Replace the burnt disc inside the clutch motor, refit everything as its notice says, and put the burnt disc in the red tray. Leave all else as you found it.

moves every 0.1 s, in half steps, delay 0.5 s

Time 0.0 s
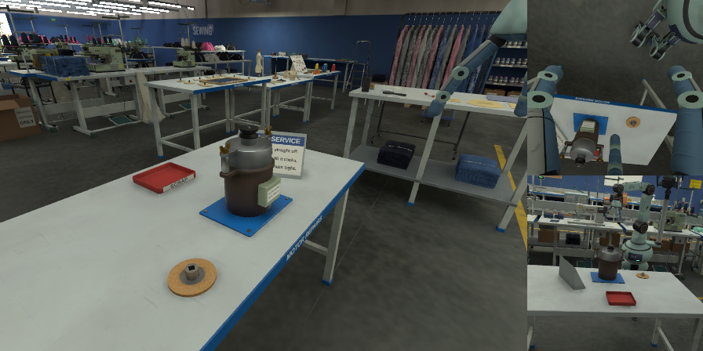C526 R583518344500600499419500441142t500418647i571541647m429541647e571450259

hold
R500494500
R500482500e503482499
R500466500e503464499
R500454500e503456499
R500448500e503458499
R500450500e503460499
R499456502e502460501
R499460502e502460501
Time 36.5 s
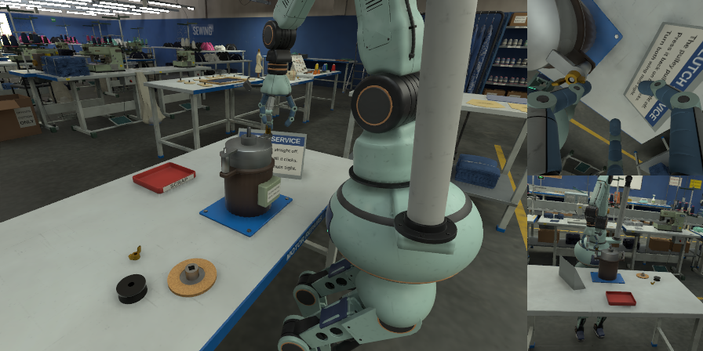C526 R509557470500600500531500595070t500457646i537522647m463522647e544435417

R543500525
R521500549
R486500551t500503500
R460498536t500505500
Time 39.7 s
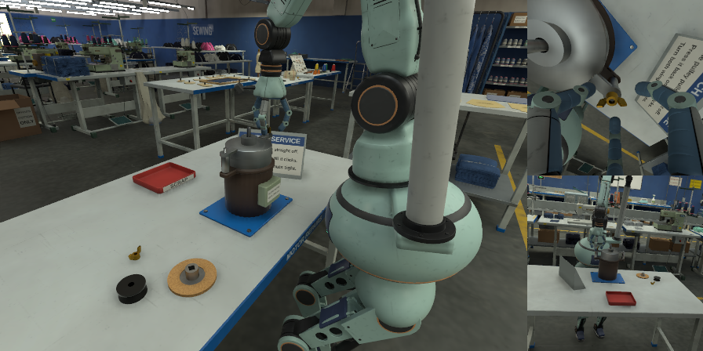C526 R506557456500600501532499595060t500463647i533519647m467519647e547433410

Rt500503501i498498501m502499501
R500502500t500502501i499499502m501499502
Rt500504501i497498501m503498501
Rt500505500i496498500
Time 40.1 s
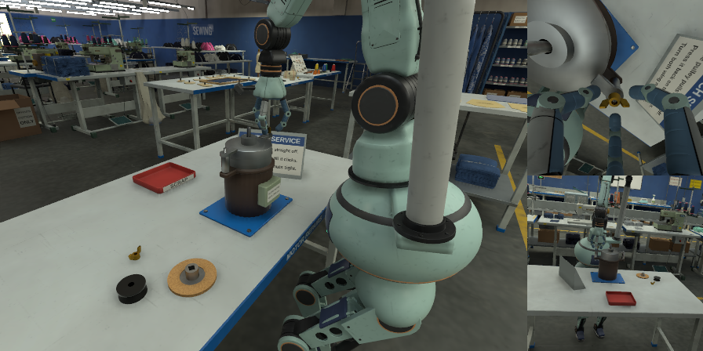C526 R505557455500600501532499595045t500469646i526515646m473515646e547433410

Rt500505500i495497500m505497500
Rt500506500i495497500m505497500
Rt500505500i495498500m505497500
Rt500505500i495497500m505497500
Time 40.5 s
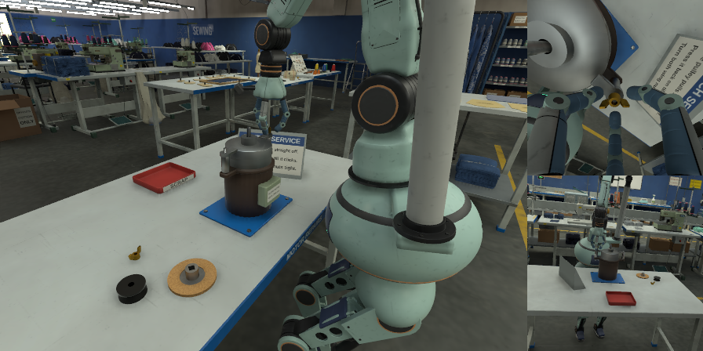C526 R505557455500600501532499595037t500474647i523513647m477513647e547433410

Rt500506500i495497500m505497500
Rt500501500i495497500m505497500
Ri494497499m501500499
R500500500i493497499
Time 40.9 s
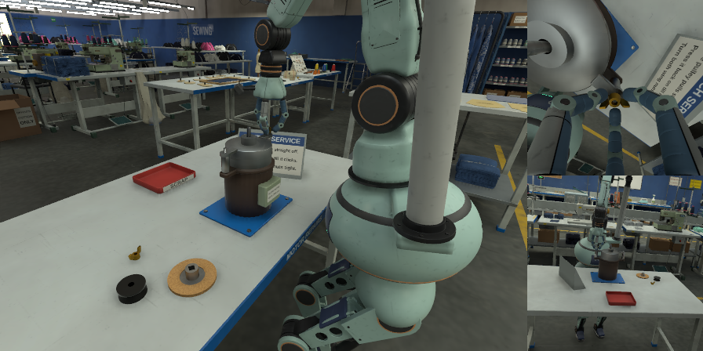C526 R505557455500600501532499595023t500481647i517510647m482510647e547433410

Rt500506498i494497497m507496497
Rt500511495i488494493m513493494
Rt500512495i487493492m515491493
Ri487493492
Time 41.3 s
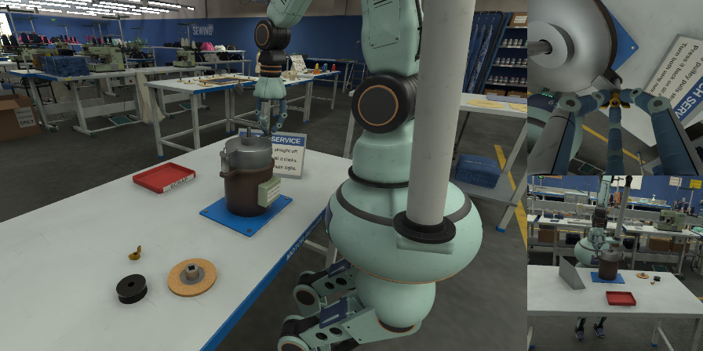C526 R505557455500600501532499595016t500484648i514507648m486508648e547433410

Ri487493492
Rt500511495m514491492
Ri486493492
Rt500512495m515491492
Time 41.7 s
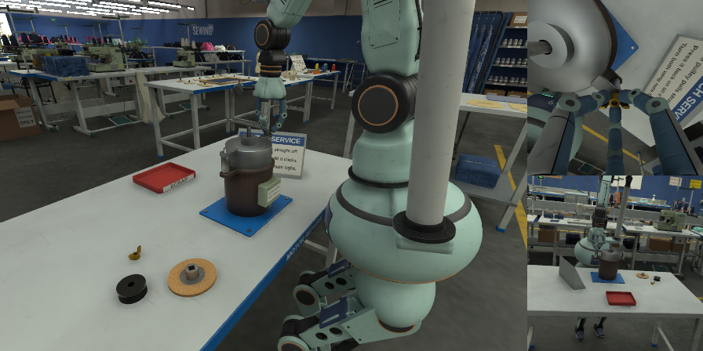C526 R505557455500600501532499595014t500485647i512506647m487508647e547433410

R500492500t500512494m515490491
R500484500
R501472498499500502500t500512494i485492491
R499458497m516489490
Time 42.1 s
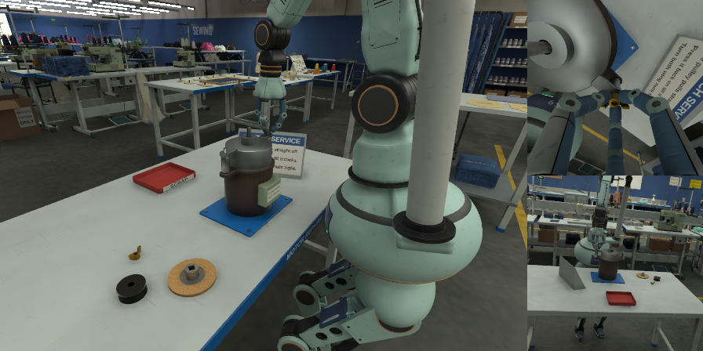C526 R505557455500600501532499595013t500485647i512506647m487508647e547433410

R489440488
R477428473t500513494i485491491m517489490
R459432452498500499500t500514493i484491490m518488489
R446446436
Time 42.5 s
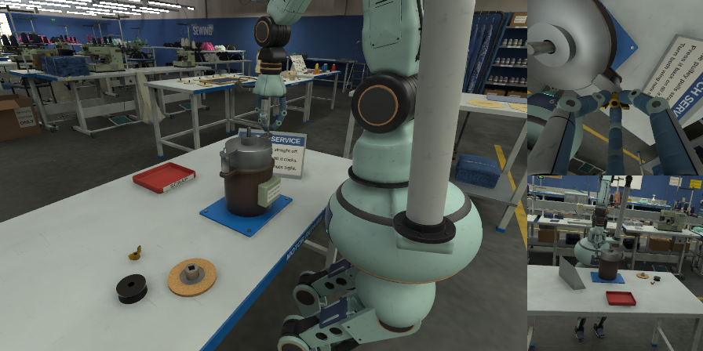C526 R505554455500600501532499595013t500485647i512507647m487509647e548433409

R437462428
R433476423m518488488
R431490419
R431502419
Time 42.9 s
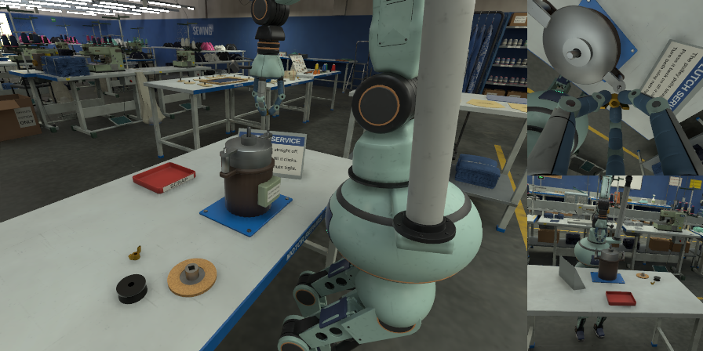C526 R502541451499600501532500595013t500485647i511507647m487508647e555431403

R431512419
R431522419
R434532422
R436542425497500501500
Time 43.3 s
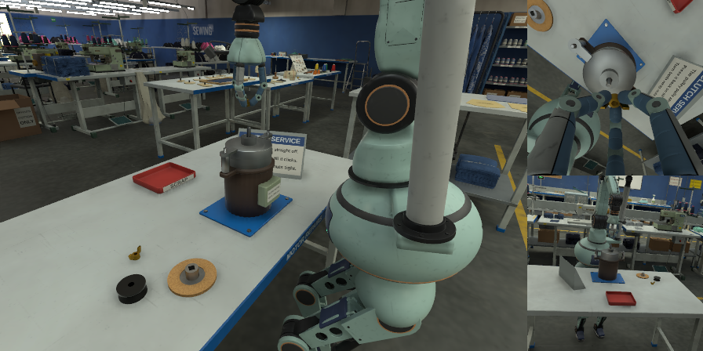C526 R488533435500600501532499595012t500485647i511506647m487508647e558431402

R439552429
R444562433
R450574441
R454584449
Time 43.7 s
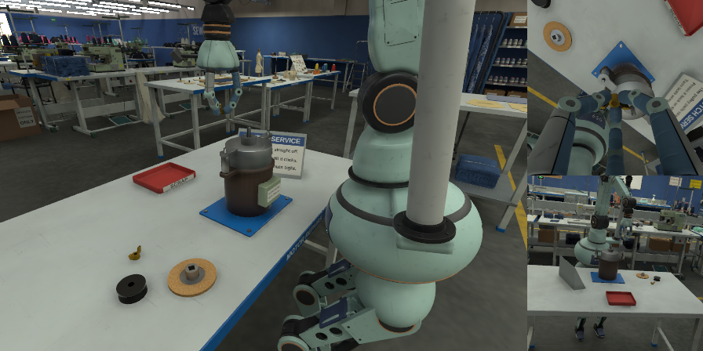C526 R473536418500600501532499595012t500485647i511506647m487508647e550432406

R462592456
R469596463
R477602473i485491491m518487488
R484606480
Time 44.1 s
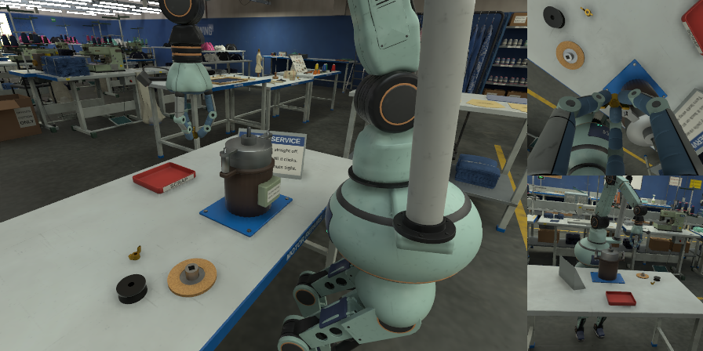C526 R460548403501600501532499595012t500485647i511506647m487508647e534436405

R489606488
R494608491
R496606495
R497602498
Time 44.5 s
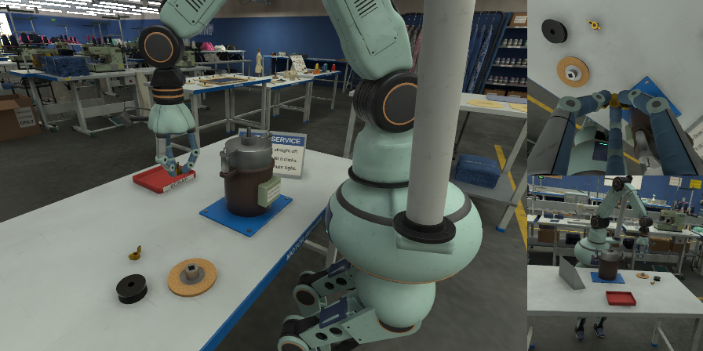C526 R452568394501600500532499595012t500485647i511506647m487508647e517445402

R498588499
R502570501
R502548501
R502530501
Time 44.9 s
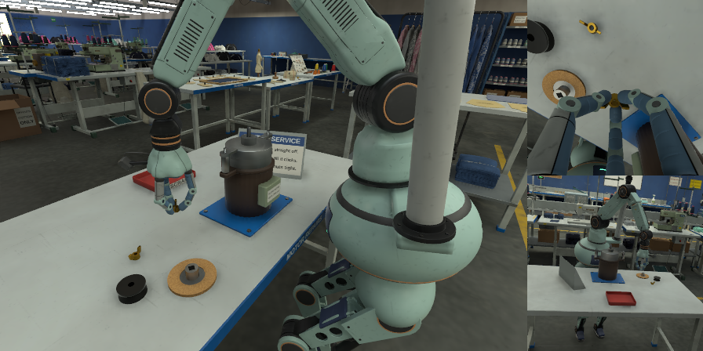C526 R450591391501600500532500595012t500485647i512506647m487508647e502456400

R500514500
hold
hold
Rt501511495i489494494m514490491
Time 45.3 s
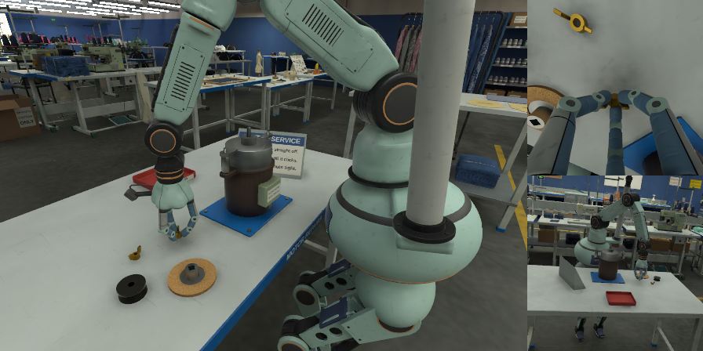C526 R450609391501600500532500595012t500485647i512506647m487508647e491469398

Rt500504498i496498498m505496497
Rt500499500i501500500m499500500
Rt500497500i503501500m498501500
Rt500495500i504502500m496502500
Rt500485499i514509499m487507499
Rm488506499
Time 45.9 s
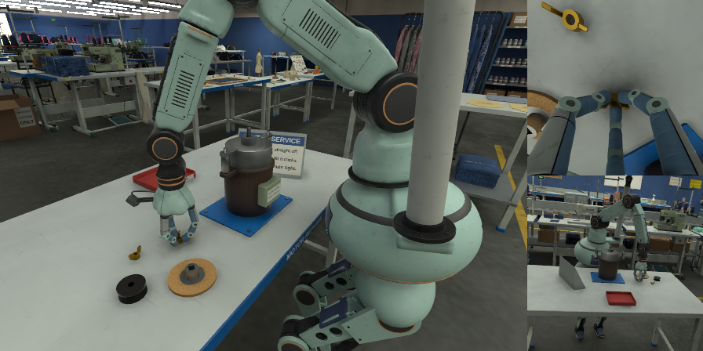C526 R449611391500600500532500595012t500485647i512506647m487508647e489472398

Rt500492500i509506500m492504500
Ri503502500m498501500
Rt500501500
hold
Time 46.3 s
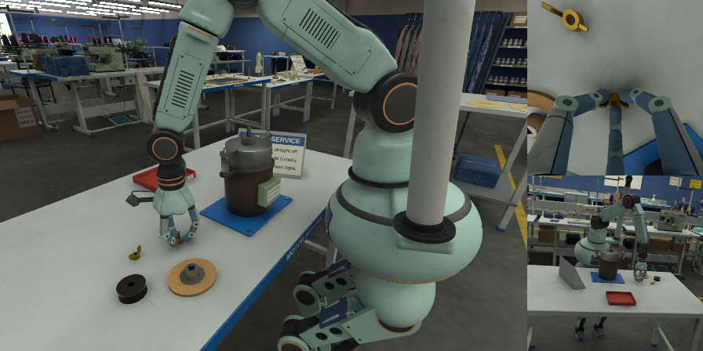C526 R449611391500600500532500595021t500481647i515508647m484510647e489472398

hold
R500498500
hold
R500498500t500498500i502501500m498501500
R500498500
Ri501501500
hold
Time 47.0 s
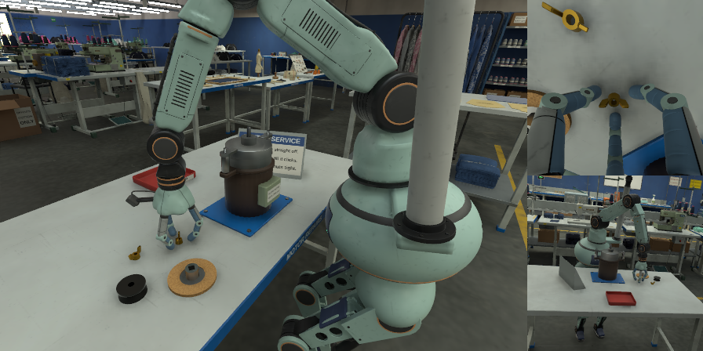C526 R449611391500600500532500595043t500470647i526515646m474515647e489472398

hold
R500466500t500492500i507504500m494503500
R500432500
R501410498t500494500m495503500
